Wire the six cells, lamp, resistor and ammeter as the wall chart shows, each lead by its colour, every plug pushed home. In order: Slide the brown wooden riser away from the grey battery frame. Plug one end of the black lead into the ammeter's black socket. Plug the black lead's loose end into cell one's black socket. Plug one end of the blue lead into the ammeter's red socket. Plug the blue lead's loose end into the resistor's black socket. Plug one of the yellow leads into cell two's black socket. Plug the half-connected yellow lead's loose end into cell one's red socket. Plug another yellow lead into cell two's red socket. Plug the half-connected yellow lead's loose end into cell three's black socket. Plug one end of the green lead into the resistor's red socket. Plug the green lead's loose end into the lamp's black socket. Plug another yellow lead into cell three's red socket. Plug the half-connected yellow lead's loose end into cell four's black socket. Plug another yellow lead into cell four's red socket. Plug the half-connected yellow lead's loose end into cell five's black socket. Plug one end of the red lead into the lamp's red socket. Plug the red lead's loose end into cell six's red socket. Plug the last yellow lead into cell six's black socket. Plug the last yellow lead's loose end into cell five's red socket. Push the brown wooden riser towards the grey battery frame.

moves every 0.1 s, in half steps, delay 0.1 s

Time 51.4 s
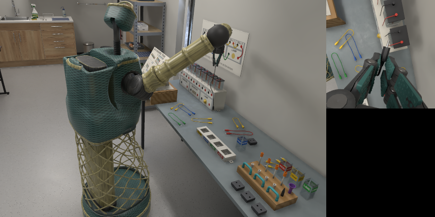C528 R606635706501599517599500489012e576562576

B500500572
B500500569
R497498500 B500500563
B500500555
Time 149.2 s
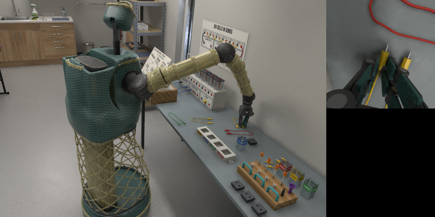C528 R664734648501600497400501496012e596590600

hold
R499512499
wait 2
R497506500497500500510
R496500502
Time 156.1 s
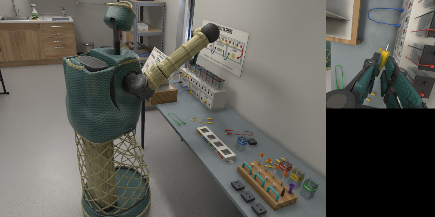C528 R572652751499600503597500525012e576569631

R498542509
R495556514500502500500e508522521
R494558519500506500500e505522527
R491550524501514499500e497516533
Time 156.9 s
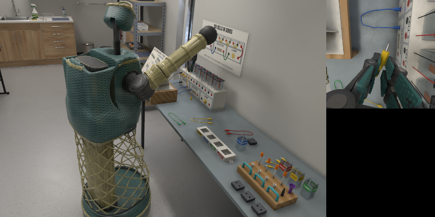C528 R568670760500600503600500506012e574574643

R476520554500552500500e463502558
R476520554500552500500e463504558
R477522552500550500500e460504558
R477526549500550500500e460506556
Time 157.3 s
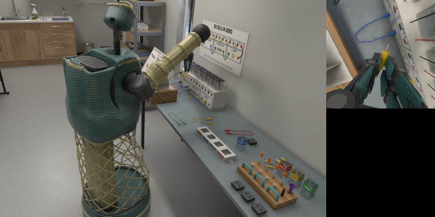C528 R563675772501600503595500467012e566574657

R477530549501552499500e459510557
R481536550501552499500e459514557
R482542549501554499500e460520558
R485548546501554499500
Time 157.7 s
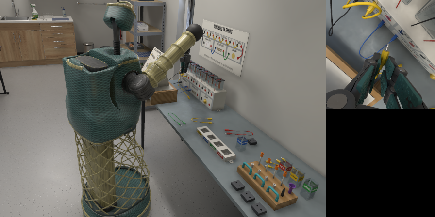C528 R558682783502600502574500433012e557577670

R486552542501550499500
R493552534501540499500
R498552526501528499500
R506548517500516500500
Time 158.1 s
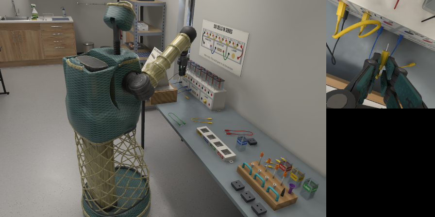C528 R556693792504600502545500411012e549583682

R512540508500506500500
R506524503
hold
hold
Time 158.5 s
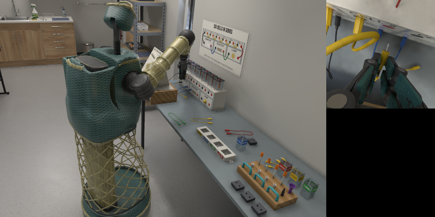C528 R557702795504600502538500408012e548589686

hold
hold
hold
hold
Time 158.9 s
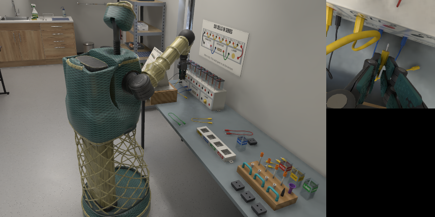C528 R557702795504600502538500408012e548589686

R500500497
R501500499500502500500
R500500500
R499500501500500500500
hold
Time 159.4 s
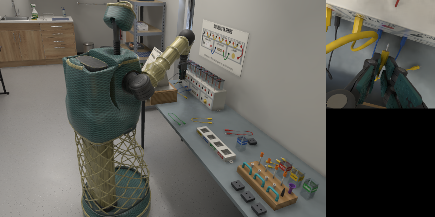C528 R557702795504600502538500407012e548589686

R504500504
R510502512e507516504
R515504516
R516504515
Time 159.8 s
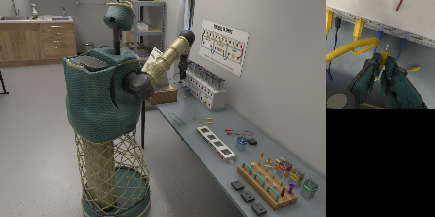C528 R558702796504600502538500407012e548591687

R513500512501498499500
R512500508
R513500506
R513500506
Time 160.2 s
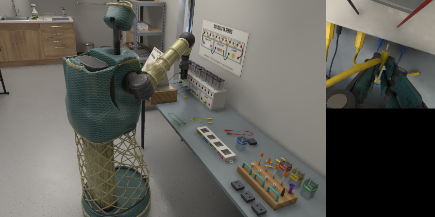C528 R562702799505600502539500408012e549594689

R516498506
R516498506
R520498508
R522498509
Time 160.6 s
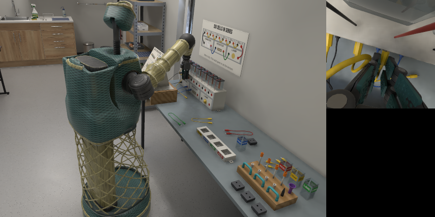C528 R564702800504600502539500408012e550596689

R520498508
R516500506
R512500505
R506500503
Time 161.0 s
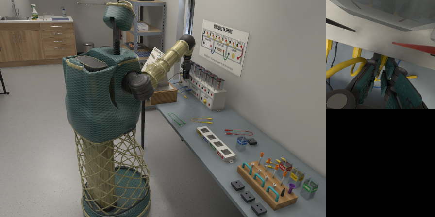C528 R566702801503600501538500408012e550598690

R501500501
hold
hold
R503498500
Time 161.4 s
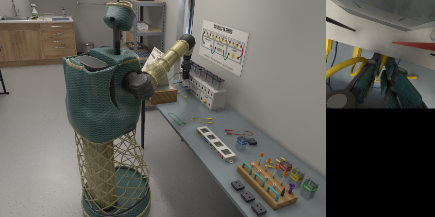C528 R566702801504600502539500408012e550597690

R500498500501500499516
hold
hold
hold
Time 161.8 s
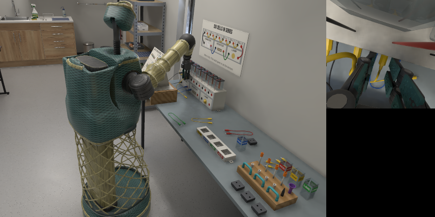C528 R566702801504600502539500408028e550596689

R497498500
R493480496500502500500
R491462489500506500504e499474486
R495462479500514500500
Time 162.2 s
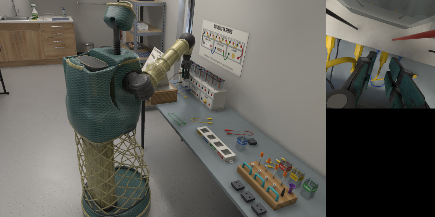C528 R565700800504600502537500407028e549595689

R497474468499522501500
R499488453499536501500
R502496442499548501500
R503498435500556500500e494448471
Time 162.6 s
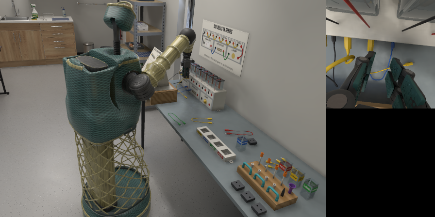C528 R564695791504600501516500401032e549586684

R504502430499560501500
R502508432499560501500
R503512438499560501500
R502518442499562501500e481470488
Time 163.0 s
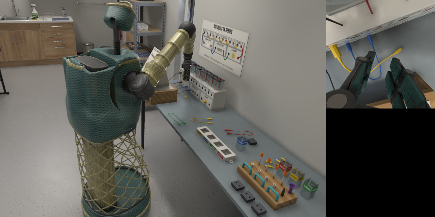C528 R565696777504600500471501404032e546574677

R502528448497562500500e481480497
R502544459497562500500
R503554470499560501500
R500564479500554500500
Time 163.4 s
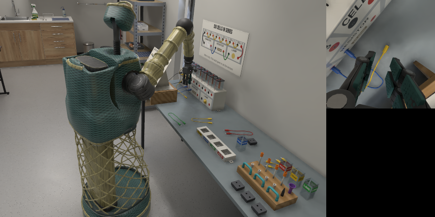C528 R566704766503600497430500429032e542570677

R501568484500546500500
R500562492500530500500e498530526
R500548497500514500500
R500526497
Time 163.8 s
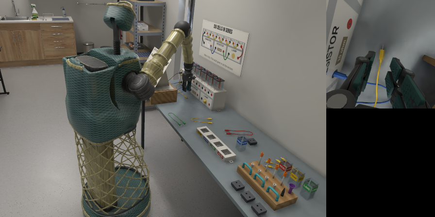C528 R566718763502600497412500452032e539575683

R499506499500502500500
hold
R500500500
hold
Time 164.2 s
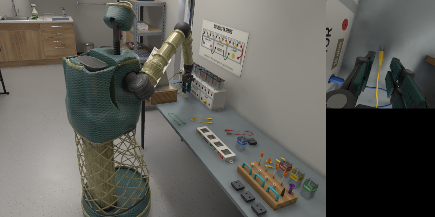C528 R566720763501600497411500454032e539577684

hold
R496508502506492503500
R493520505512486505500
R493530505515484508500
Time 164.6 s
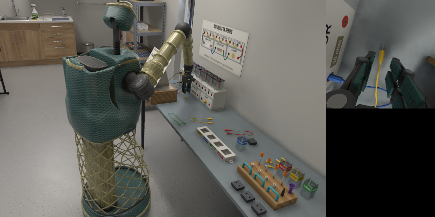C528 R566722763500600500413500450032e541577684

R493532507516482509500
R493532505513484509500
R496536502509490505500
R497534503506496503500
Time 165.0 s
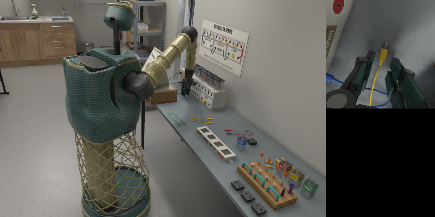C528 R565729764493599509420500440032e551582680

R497530500501498501500e517524502
R500516500
R501506499
R499506499500500500468
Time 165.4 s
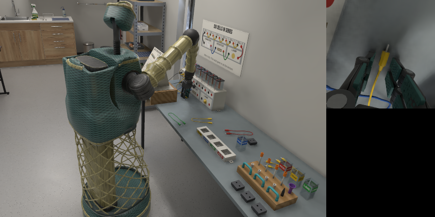C528 R564734765492599511421500439032e554586680

hold
hold
hold
hold
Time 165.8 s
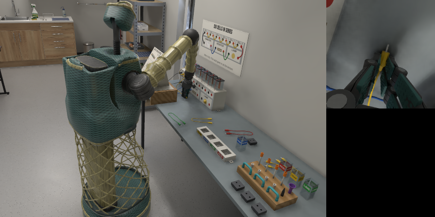C528 R564734765493599510421500439012e554586680

hold
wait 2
R500482500
R499456501501498501500
R497438503499488499500
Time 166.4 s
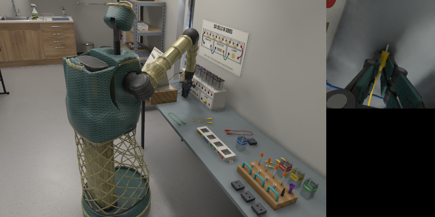C528 R564731765492599510421500439012e554585679

R496436504497478497500
R495444509496466496500e501480484
R496450513494454495500e504488487
R498452511494448492500e502492491
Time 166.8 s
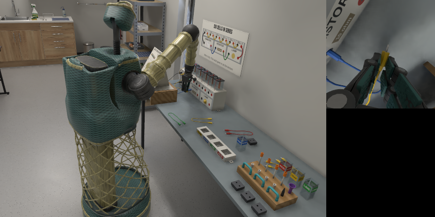C528 R563718766493600507435501424012e553579675

R496452513495444490500
R494456516497444492500
R492460517497442492500
R493464523498442490500
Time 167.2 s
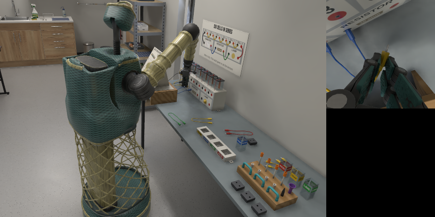C528 R562708769498600501473501404012e553577674

R491468527499442489500e494498503
R489480533499444489500e496506507
R488492537501448490500e496514513
R495500538502458491500
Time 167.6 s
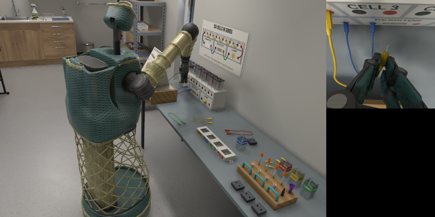C528 R560702776506600501517500401012e552577675

R504502534503466494500
R517504526503478497500
R522504517
R516502509501498499500
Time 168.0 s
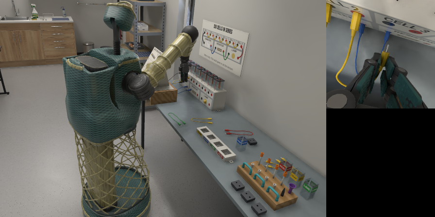C528 R562703782509600504538500408012e552581678

hold
R497500500
hold
hold
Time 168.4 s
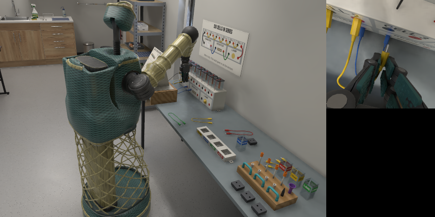C528 R563703783510599504539500408012e552582678

hold
R506500508
R515502516
R518504519
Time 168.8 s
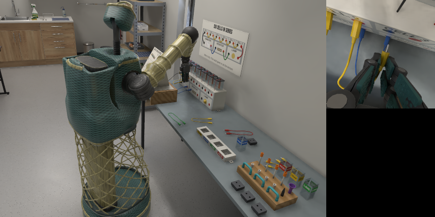C528 R564703784510599504539500408012e552583679

R516502515
R512498508
R510498504
R513500506
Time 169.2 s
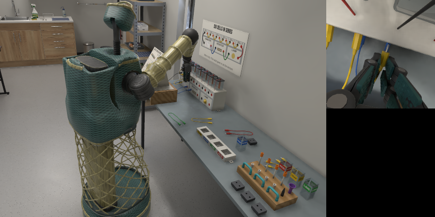C528 R567703787510599504539500408012e553586680

R513502506e511512499
R510500504
hold
hold
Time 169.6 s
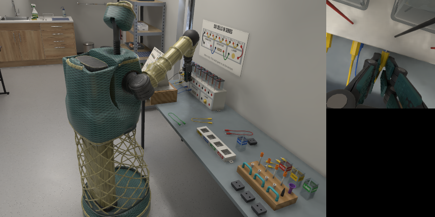C528 R570703788509599504538500408012e555588680

hold
R509500502
R516500506
R522500509
R524500509
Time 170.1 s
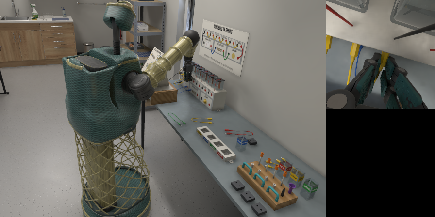C528 R570703788509600504538500408012e555589681

R520502508504500493500
R517504508507500490500
R512502505504500496500
R506498503499500501500
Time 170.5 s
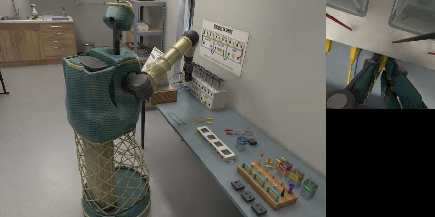C528 R571704789511599505538500408012e554589681

R504498501
R504500501500500500500
hold
hold
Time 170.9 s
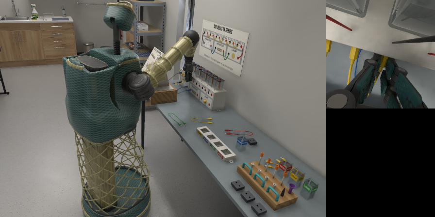C528 R571703789509599504538500408012e555589681

R503500500
R501500501501500499516
hold
R499500499500500500500
R497500500
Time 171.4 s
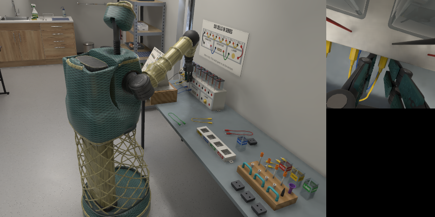C528 R572703789510599504538500408028e555589681

R497496500
R491480498
R488462495500500500504
R488454492500502500500e496474483
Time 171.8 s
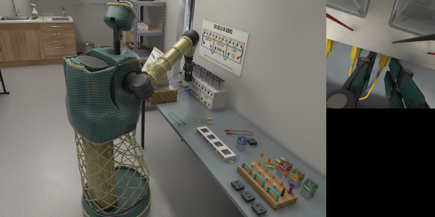C528 R571702789509599504538500408028e554587680

R491460489500506500500
R492474479499510501500
R487484464499514501500
R479492440499520501500
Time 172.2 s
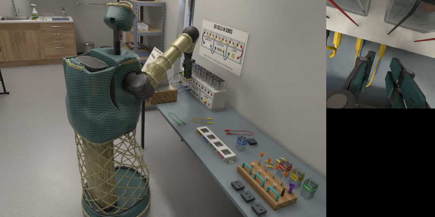C528 R568694786509599504534500406032e553581677

R474492419499526501500e492440455
R469494407499528501500e489436450
R468496401499530501500e483434450
R466498401500532503500e479436451
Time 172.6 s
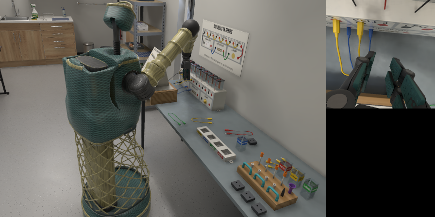C528 R563692769509600502517500401032e551568668

R464498400497532503500e475440453
R465500398497532503500e471444455
R468500398499532501500e471446455
R467500400499532501500e468450455
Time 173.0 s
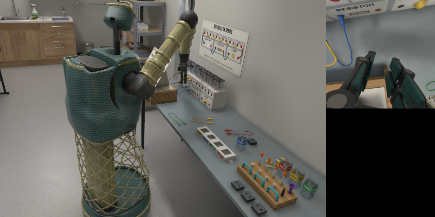C528 R556692747508600500492501400032e545554657

R467500400499530504500e467452456
R467500400499530504500e465454458
R467498400497532503500e463456458
R465500398499532501500e463460458
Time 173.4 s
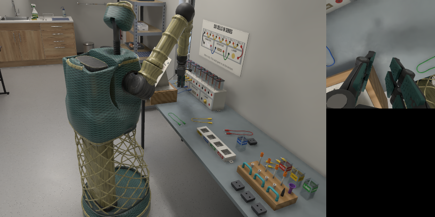C528 R549692725507600499469501405032e537543647

R466500401499530501500
R469498404499530501500
R470498414499528501500
R477500433499520501500
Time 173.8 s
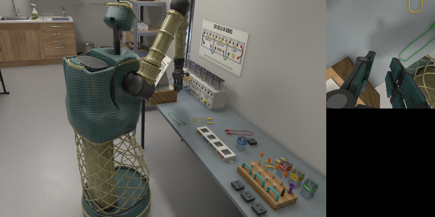C528 R542692702505600498447501415032e527534638

R485500454499514501500e492488479
R493500478499508501500e502496486
Re503500497
hold
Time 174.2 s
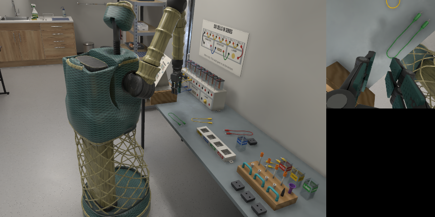C528 R539692691504600498437501422032e524530633

R499500501
hold
B500500491
B500500476
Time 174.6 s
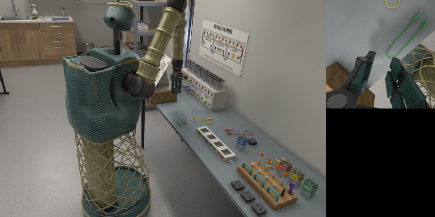C528 R539692691504600497437500422032e524530633

B500500459
R501500496 B500500446
B500500438
B500500435
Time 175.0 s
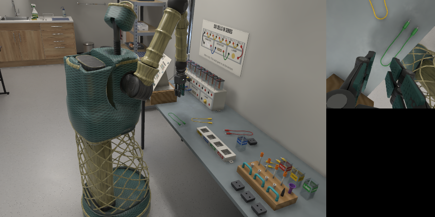C528 R546692678504600497429500430032e525531622

B500500437
B500500444
B500500456
B500500472
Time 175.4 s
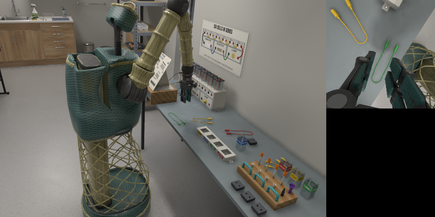C528 R555692654503600496417500445032e523531604

R499498504 B500500488
hold
R500500503
hold
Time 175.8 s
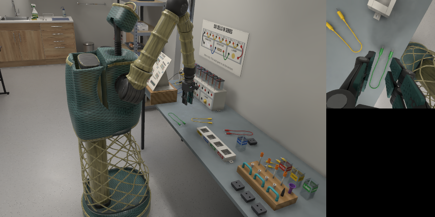C528 R556692648503600496414500449032e522530599

hold
R495510506
R489524512
R488548513497500500500
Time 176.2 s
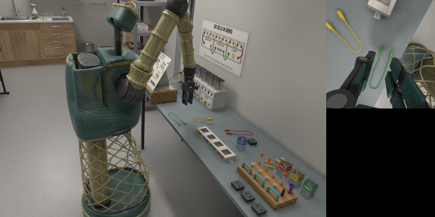C528 R556693649503600496414500449032e522531600

R492572509
R496588507499502499500e531548593
R497590506499502499500e530554595
R499574501e523548575
